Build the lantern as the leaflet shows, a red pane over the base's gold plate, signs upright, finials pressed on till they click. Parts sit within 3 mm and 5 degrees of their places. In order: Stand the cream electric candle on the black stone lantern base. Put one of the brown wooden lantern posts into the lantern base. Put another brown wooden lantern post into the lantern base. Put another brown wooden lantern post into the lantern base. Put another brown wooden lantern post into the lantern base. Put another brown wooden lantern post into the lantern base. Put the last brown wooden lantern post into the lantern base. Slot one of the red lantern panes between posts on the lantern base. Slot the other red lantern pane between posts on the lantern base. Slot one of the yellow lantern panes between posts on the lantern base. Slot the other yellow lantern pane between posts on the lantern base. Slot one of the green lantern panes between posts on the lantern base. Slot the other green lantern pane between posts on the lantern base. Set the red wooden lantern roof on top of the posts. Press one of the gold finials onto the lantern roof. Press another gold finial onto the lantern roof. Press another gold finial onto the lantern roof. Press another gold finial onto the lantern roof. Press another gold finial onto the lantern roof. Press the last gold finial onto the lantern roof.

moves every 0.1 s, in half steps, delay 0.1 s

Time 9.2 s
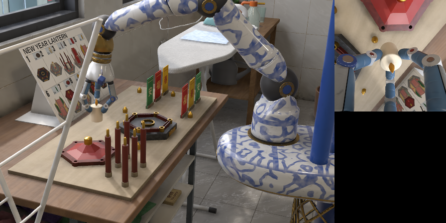C521 R452635613488599499407489535032t500476646i521512646m479512646e535542595

R598502553
R599504555
R595508554501498498500
R588516548
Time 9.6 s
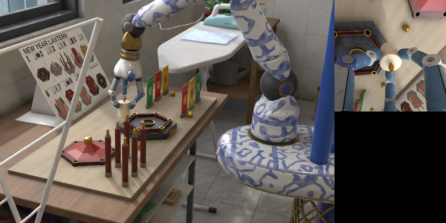C521 R470635623488599499407489535032t500476646i521512646m479512646e545535599

R579522544
R552524529
R527522515
R509514506
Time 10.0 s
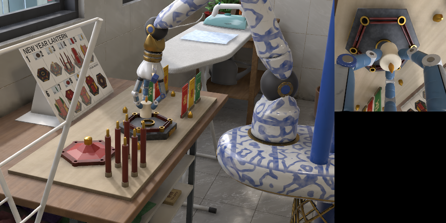C521 R486639632489599499407490534032t500476646i521512646m479512646e554531603

hold
hold
Ri488492495m513494495
hold
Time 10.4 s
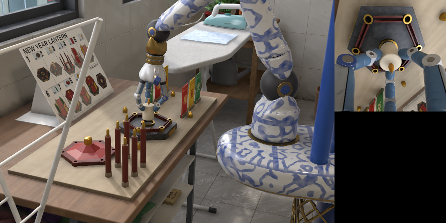C521 R487641633489599499407490534032t500476646i521512646m479512646e553532603

R499502502501500498500
R497506505499500496500
R496510507497500495500
R497510503
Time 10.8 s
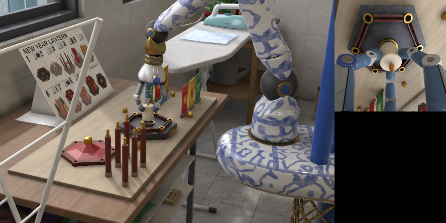C521 R486642634492600498406493534032t500476646i522512646m479512646e551533604

R500510500
R500510500
R500512500
R500512500
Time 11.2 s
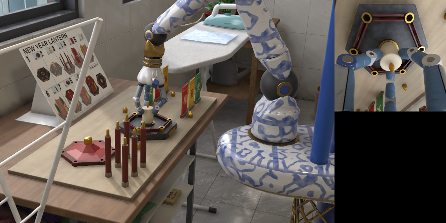C521 R486645634492600498406493534032t500476646i522512646m479512646e549533604

R500510500
R500508500
hold
hold
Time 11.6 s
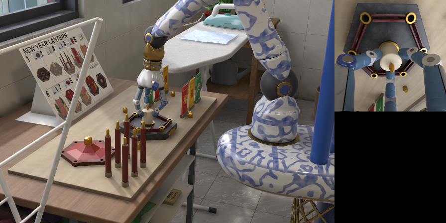C521 R486647634492600498406493534032t500476646i522512646m479512646e548534604

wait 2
Rt500509497i489493495m510494496
Rt500503499i496497499m504498499
Rt500499500i501500500m499500500
Rt500499500i501501500m499501500
R500500500t500499500i501501500m499501500
Rt500498500i502501500m498501500
Rt500495500i505503500m495503500
R500496500t500493500i506504500m494504500
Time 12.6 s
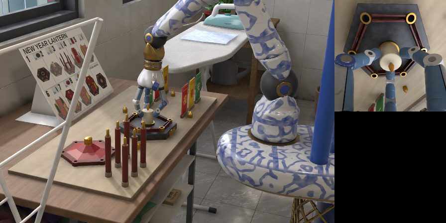C521 R486647634492600498406493534040t500472647i525514647m476514646e548534604

R500478500m495503500
R501456498501500498500t500504500i496499500m503498500
R498434485i495498500m504497500
R492420469501500496500
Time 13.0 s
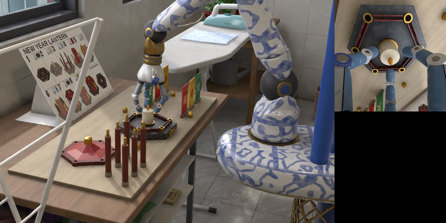C521 R486638632493600498406494534042t500471647i526515647m475515646e553532603

R485422446501500496500t500505500i496497500m504498500
R480436428501500496500t500504500i496497500m504498500
R476454413502500494500t500501499i498499499m502499499
R475466406t500505498i493496497m507496497
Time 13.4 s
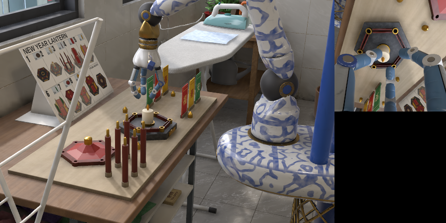C521 R482624618495600499406496534033t500476646i521512646m479512646e558530600

R472480402501500496500t500501500i499499500m501499500
R474486402501500496500t500504500i495497499m505497499e483510464
R474490398501500496500t500507498i491495497m508495497
R474492402501500496500t500499501i501501501m498501501
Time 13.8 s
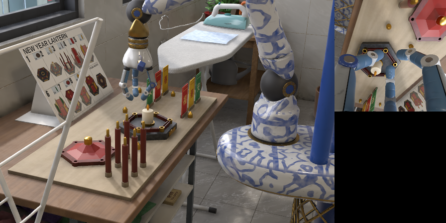C521 R477621597498600501406498534021t500481645i516509645m484509644e555531593

R475498408
R478506420499500498500
R487512447i503502501
R493512473
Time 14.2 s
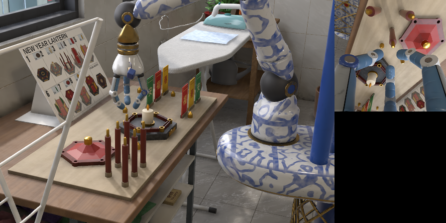C521 R473622581500600501406500535029t500478647i519511646m480511646e551535587

R497508489500500500500
hold
hold
hold
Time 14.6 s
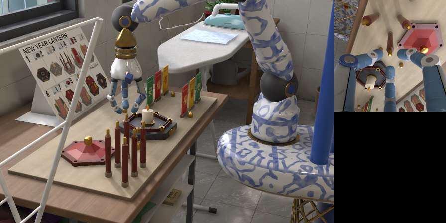C521 R472623579500600501406500535030t500477647i520511647m480511646e550535586

R499514502
R500530500t500503500i498499500m502499500
R500544500t500505500i496498500m504498500
R501546498t500505500
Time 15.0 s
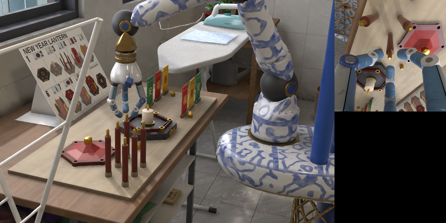C521 R472628580500600501406500535026t500480647i518511647m481511646e548536585

R500538500t500505500i496497500m504498500
R502526501t500505500i496497500m504498500
R502512501t500505500i496497500m504498500
Rt500505500i495498500m504498500
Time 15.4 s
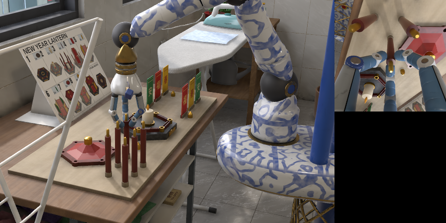C521 R472634580500600501406500535016t500486647i514508647m485509646e546537585

Rt500501500i499500500m500499500
R500500500t500503498i495497497m504497498
Rt500507496i491495494m509495495
Rt500509495i489493493m511494493
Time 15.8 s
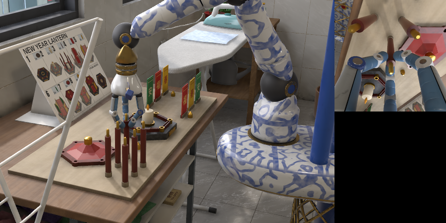C521 R472634579500600501406500535012t500487647i512507646m486508646e546537585

Ri490494494m511494494
hold
R500496500
R500476500
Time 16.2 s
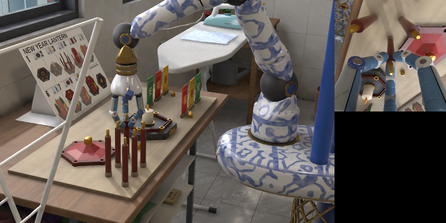C521 R472634579500600501406500535011t500488646i512507646m487508646e546537585

R501454504
R506442524
R512442549
R519446576
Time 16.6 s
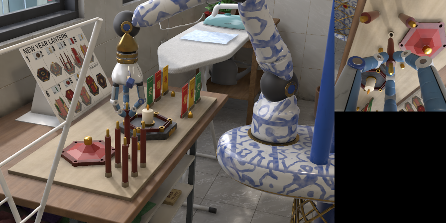C521 R473624584500600501406499535011t500488646i512507646m487508646e551534588

R523452591
R525456600
R526460602
R526464604
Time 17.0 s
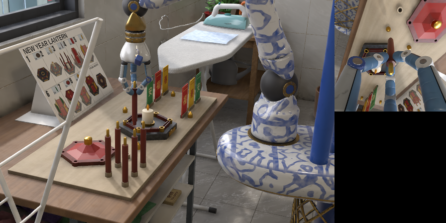C521 R478615602500600501406499535011t500488646i512507646m487508646e556531594

R526468604
R526470604500500500500
R526474604
R525482606
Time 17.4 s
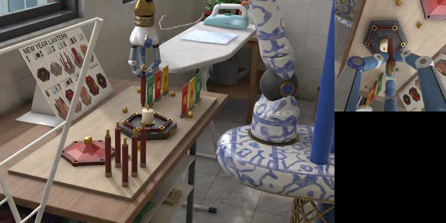C521 R484608627499600500406499535011t500488646i512507646m487508646e561529602

R525496606
R526516604
R523536593e472510513
R518560573
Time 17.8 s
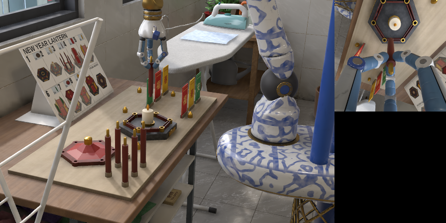C521 R489611648500600500406500535011t500488646i512507646m487508646e557530606

R511572544
R507562520
R502540507
R500518500
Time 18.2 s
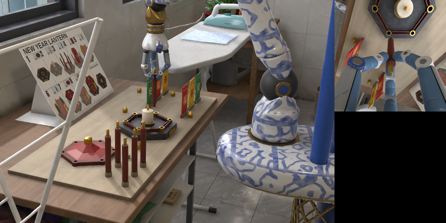C521 R491623655500600501406500535011t500488646i512507646m487508646e552532608

hold
hold
hold
R501500498
R503500495
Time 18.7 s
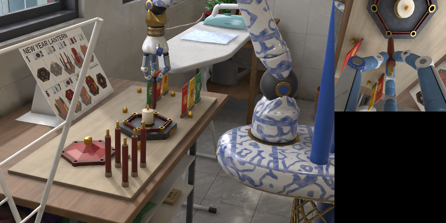C521 R491623654500600501406500535011t500488646i512507646m487508646e552532608

R505500491
R506500491
R506502491
R507502489
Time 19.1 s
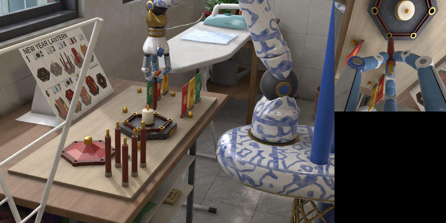C521 R492624653500600501406500535011t500488646i512507646m487508646e554531607

R506502491
R503506495
R501510498
R500512500
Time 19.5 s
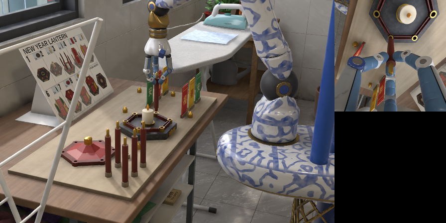C521 R493624651500600501406500535011t500488646i512507646m487508646e555531607

R500512500
R500512500
R500512500
R500510500i490495495
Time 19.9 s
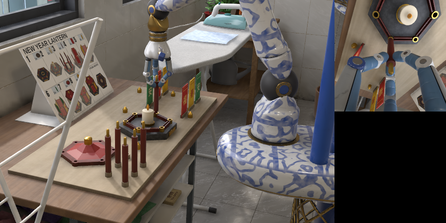C521 R493628651500600501406500535011t500488646i512507646m487508646e553532607

R500510500
R500508500
hold
hold
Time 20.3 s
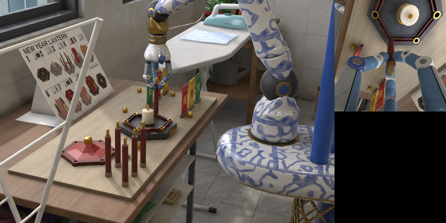C521 R493629651500600501406500535011t500488646i512507646m487508646e553532607

R500500500t500504498i494497497m506496497
Rt500501500i499499500m501499500
R500500500t500499500i501500500m499500500
Rt500499500i501501500m499501500
R500500500t500498500i502501500m498501500
Rt500498500i502501500m498501500
Rt500492500i506504500m494503500
R500496500i505503500m495503500
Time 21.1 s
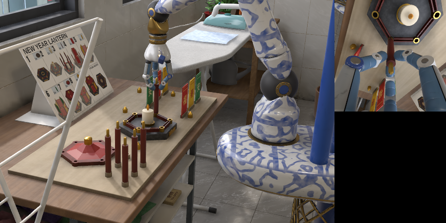C521 R493629651500600501406500535020t500483647i516509646m483510646e553532607

R500476500t500494500m497502500
R501452496
R498428483i501501500
R495416464
